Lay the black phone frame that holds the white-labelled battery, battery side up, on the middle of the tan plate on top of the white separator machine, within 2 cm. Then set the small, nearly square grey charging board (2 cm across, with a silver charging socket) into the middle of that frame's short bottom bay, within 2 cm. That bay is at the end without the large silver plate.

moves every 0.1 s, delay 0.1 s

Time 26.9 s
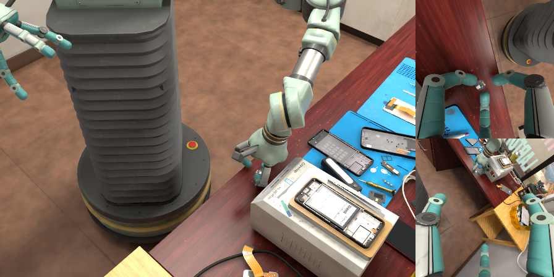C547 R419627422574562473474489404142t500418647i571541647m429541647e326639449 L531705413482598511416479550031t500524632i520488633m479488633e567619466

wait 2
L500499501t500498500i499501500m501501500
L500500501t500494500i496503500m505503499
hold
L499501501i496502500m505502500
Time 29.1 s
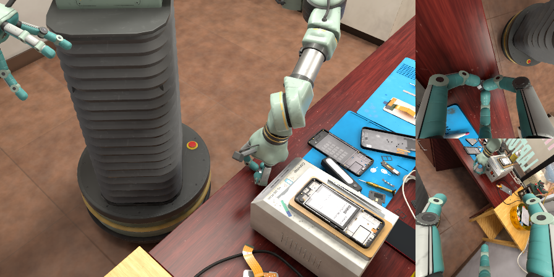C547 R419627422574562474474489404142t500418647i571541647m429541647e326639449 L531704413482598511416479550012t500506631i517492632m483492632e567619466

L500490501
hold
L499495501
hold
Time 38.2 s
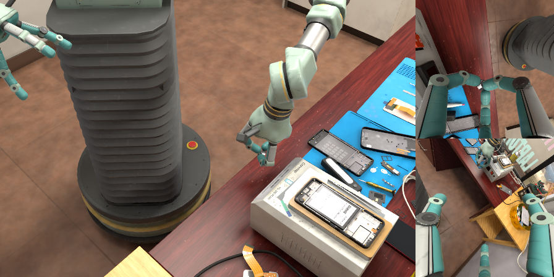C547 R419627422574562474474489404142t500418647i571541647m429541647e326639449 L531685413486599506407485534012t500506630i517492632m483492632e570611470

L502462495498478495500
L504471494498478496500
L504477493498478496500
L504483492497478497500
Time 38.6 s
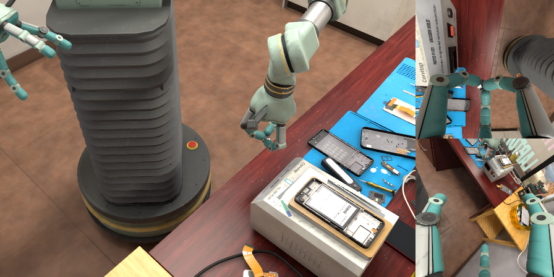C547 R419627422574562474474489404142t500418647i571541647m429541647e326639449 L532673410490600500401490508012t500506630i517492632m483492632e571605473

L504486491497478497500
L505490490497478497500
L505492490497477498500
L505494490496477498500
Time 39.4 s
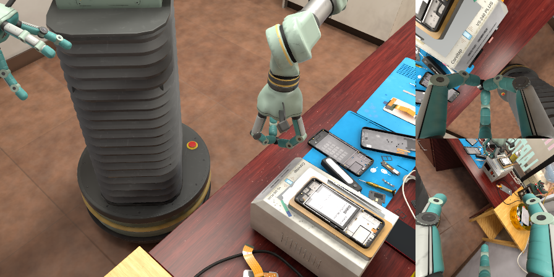C547 R419627422574562474474489404142t500418647i571541647m429541647e326639449 L537667402499599488411494455012t500506630i517492632m483492632e570604472

L506495489495478500500
L506495490496478500500
L506495490496477501500
L505495489497477502500
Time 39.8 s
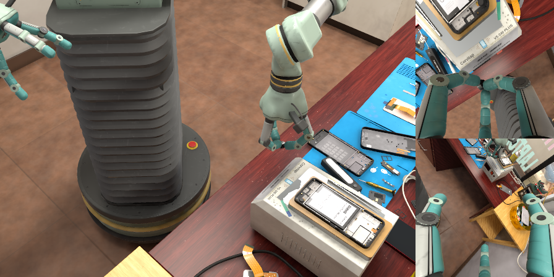C547 R419627422574562474474489404142t500418647i571541647m429541647e326639449 L539666398502599484424491435012t500506630i517492632m483492632e570605471

L505496489497478502500e495498492
L506496489497478502500
L506495489498478503500
L506495489498477503500
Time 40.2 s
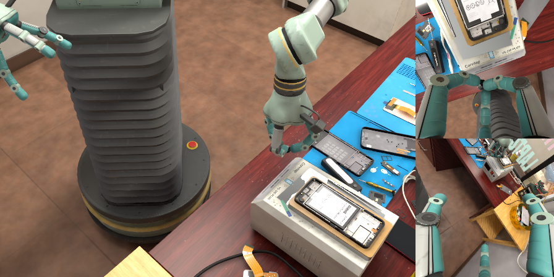C547 R419627422574562473474489404142t500418647i571541647m429541647e326639449 L541665394505598481448486416012t500506630i517492632m483492632e569604469

L506496489499478504500
L506497489500478504500
L506497489501478504500
L505496489501478504500
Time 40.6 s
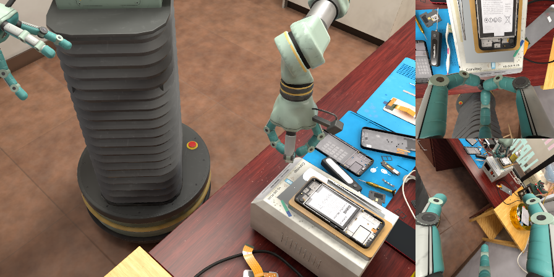C547 R419627422574562473474489404142t500418647i571541647m429541647e326639449 L543664389505598482474484405012t500506630i517492632m483492632e567605466

L506496489501478504500
L506497489502478504500
L506497489503478505500
L506497489503478505500
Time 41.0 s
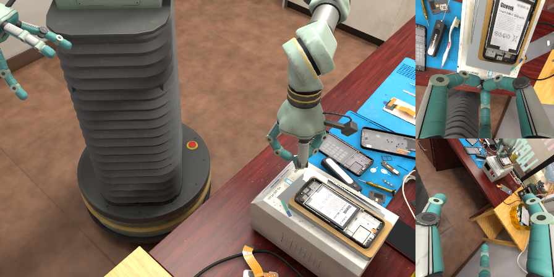C547 R419627422574562473474489404142t500418647i571541647m429541647e326639449 L545663385505599485498485401012t500506630i517492632m483492632e564605462

L505497489503478504500
L506497488504478503500
L506497488504478503500
L506497489504478503500
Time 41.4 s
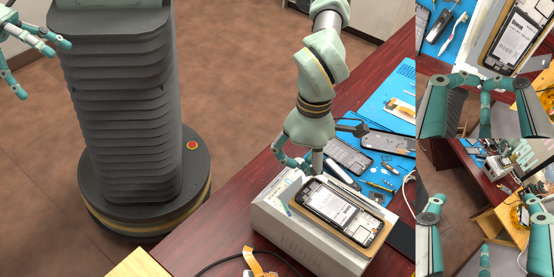C547 R419627422574562473474489404142t500418647i571541647m429541647e326639449 L548663381502600491529491405012t500506630i517492632m483492632e559605457

L505498489504478503500
L505499489504478503500
L505500489504478502500
L505502490504479502500
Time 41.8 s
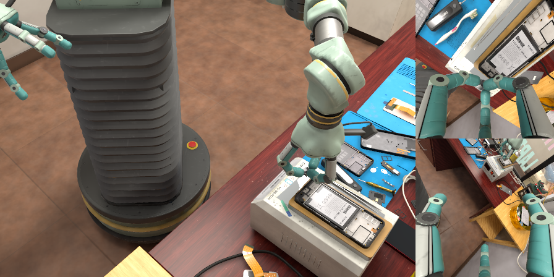C547 R419627422574562473474489404142t500418647i571541647m429541647e326639449 L550663376500600497553497416012t500506630i517492632m483492632e553605450

L505505492503481501500
L504508494502485501500
L502510497502490500500
L501507499
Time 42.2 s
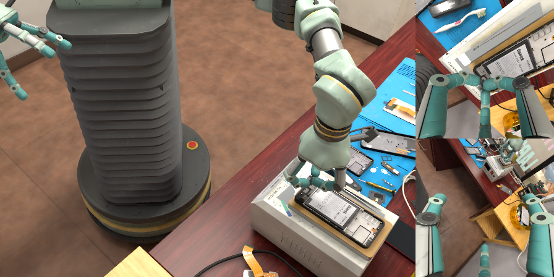C547 R419627422574562473474489404142t500418647i571541647m429541647e326639449 L552665373498600501571502429012t500506630i517492632m483492632e545606444

hold
hold
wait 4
L498498503
hold
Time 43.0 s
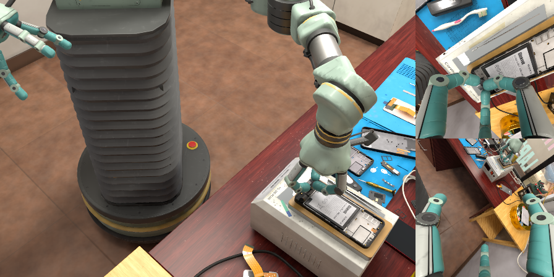C547 R419627422574562473474489404142t500418647i571541647m429541647e326639449 L552667372499600502572502431012t500506630i517492632m483492632e543607442

hold
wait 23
L499499502
L499501502499500500500
L499503502
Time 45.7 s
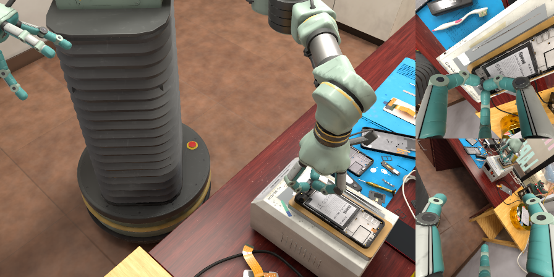C547 R419627422574562474474489404142t500418647i571541647m429541647e326639449 L552667373498600502572502431012t500506630i517492632m483492632e543607442

L499505503
L500505502
L500505502
L499504502
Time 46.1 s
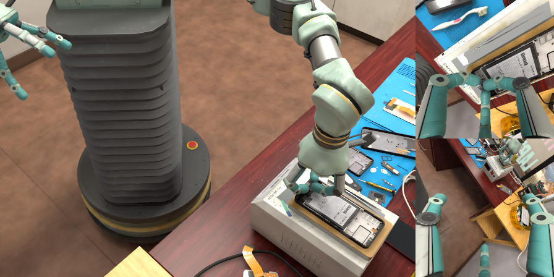C547 R419627422574562474474489404142t500418647i571541647m429541647e326639449 L552669373498600501572502431012t500506630i517492632m483492632e544608443

L498504502
L499505502
L499498502
hold
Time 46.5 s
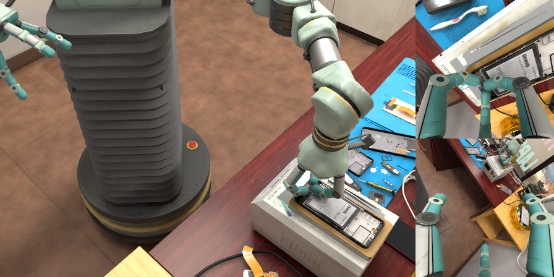C547 R419627422574562473474489404142t500418647i571541647m429541647e326639449 L552670373498600501572502431012t500506630i517492632m483492632e544609443

hold
hold
hold
hold
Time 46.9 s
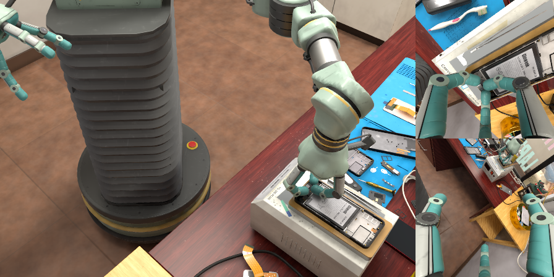C547 R419627422574562474474489404142t500418647i571541647m429541647e326639449 L552670373498600501572502431012t500506630i517492632m483493632e544609443

hold
L500499502
L501499501
hold
L500498500
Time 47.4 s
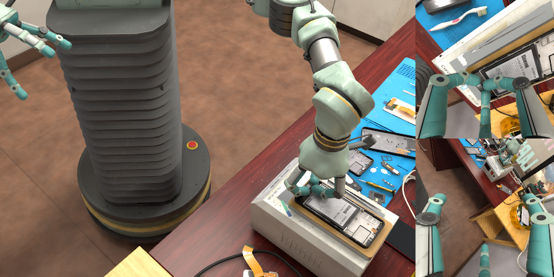C547 R419627422574562474474489404142t500418647i571541647m429541647e326639449 L552670372498600501572502431012t500506630i517492632m483493632e544609443

L500498500
hold
hold
hold
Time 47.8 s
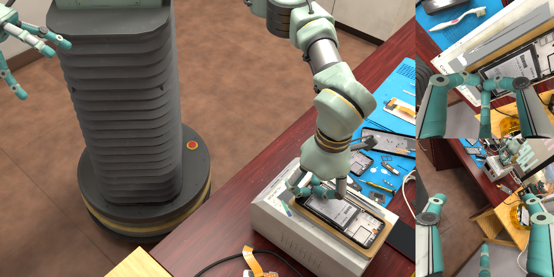C547 R419627422574562473474489404142t500418647i571541647m429541647e326639449 L553670372498600501572502431012t500506630i517492632m483492632e542609442

hold
hold
hold
hold
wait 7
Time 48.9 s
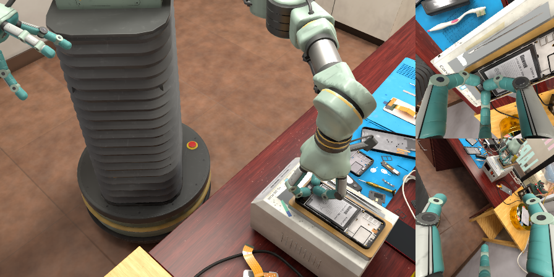C547 R419627422574562474474489404142t500418647i571541647m429541647e326639449 L553670372498600501572502431012t500506630i517492632m483492632e542609442

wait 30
Lt500504501i497500498m503500498
L500499502t500512502i500498500m500498500
Lt500515502i502497500m498497500
Li503497500m497497500
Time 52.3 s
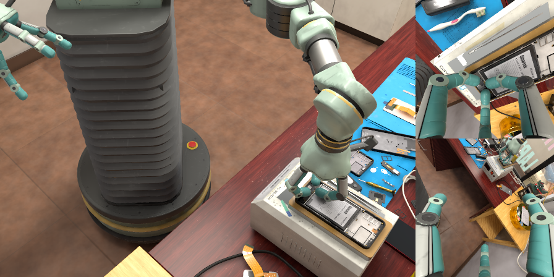C547 R419627422574562474474489404142t500418647i571541647m429541647e326639449 L553670372498600501572502431018t500513632i517491632m483491632e542609441

Lt500508501
Li501499500m499499500
Lt500504501
hold
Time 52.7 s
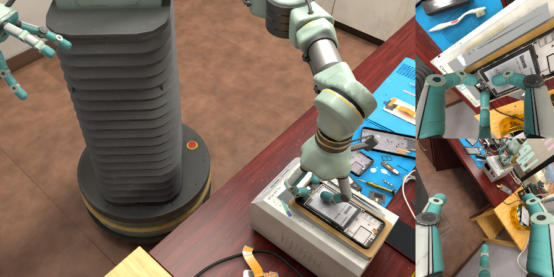C547 R419627422574562473474489404142t500418647i571541647m429541647e326639449 L553670372498600501572502431028t500523632i519489632m481489632e542609441

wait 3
L500499502t500501501
hold
L500497502i501500500m499499500
L499491502t500501501
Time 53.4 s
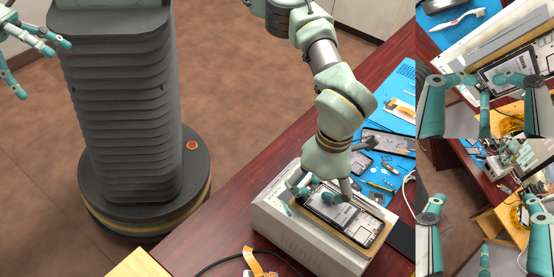C547 R419627422574562474474489404142t500418647i571541647m429541647e326639449 L553670372498600501572502431029t500523632i519489632m481489632e542609441

L499483502499500499500t500505501i504498500m496498500
L497471505496500498500t500504500
L496464510492500496500i503498500m497498500
L494464514488500494500t500503499i504497500m496497500
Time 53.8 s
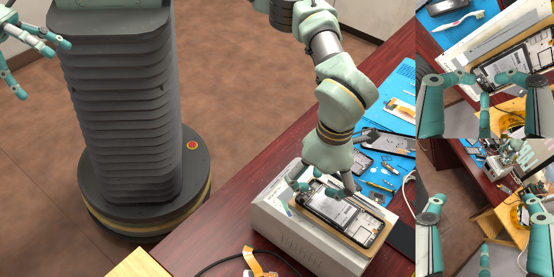C547 R419628421574562474474490404142t500418647i571541647m429541647e326639449 L553664372500600498572499431037t500527633i522487632m478487632e544606443

L493470517484500493500t500501500i502499500m498499500
L492475518482500492500t500506502i506497503m494497503
L491477519481500492500t500502500i502499500m498499500
L490478518482500492500t500504503i506496505m494496505
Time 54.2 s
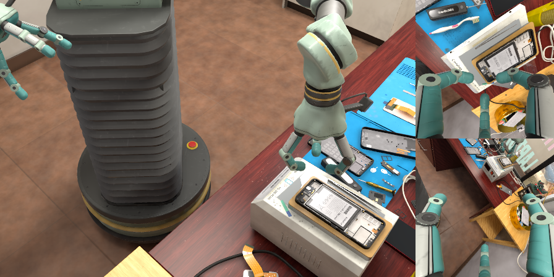C547 R419627422574562473474489404142t500418647i571541647m429541647e326639449 L551654377509597479572479433046t500532634i527485634m473485634e559602457

L491481517483500493500t500504504i503498503m497498503
L492484514487500494500t500506506i505497505m495497505
L495488510490500496500
L496493506t500504503
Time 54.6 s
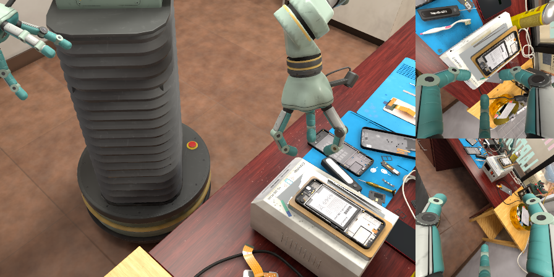C547 R419627422574562474474489404142t500418647i571541647m429541647e326639449 L549647382517590460569460439058t500537639i532482638m468481638e568602468

L498496503t500501500
Lt500499499
Lt500499499
hold
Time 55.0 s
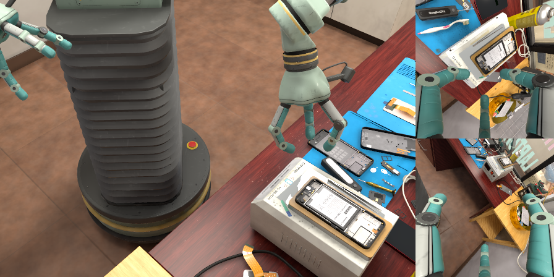C547 R419627422574562474474489404142t500418647i571541647m429541647e326639449 L548646382518589458569458441060t500538640i533481639m467481639e569603470

hold
hold
hold
hold
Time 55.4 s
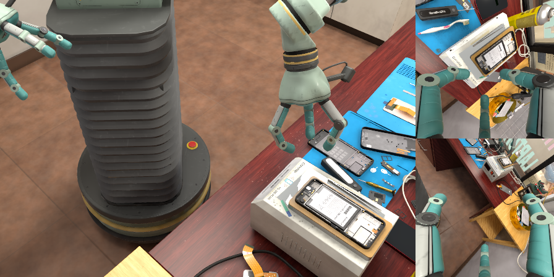C547 R419627422574562474474489404142t500418647i571541647m429541647e326639449 L548646382518589458569458441060t500538639i533481639m467481639e569603470

hold
hold
hold
hold
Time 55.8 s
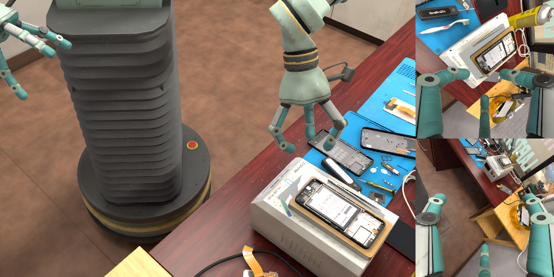C547 R419627422574562474474489404142t500418647i571541647m429541647e326639449 L548646382518589458569458441060t500538639i533481639m467481639e569603470

done
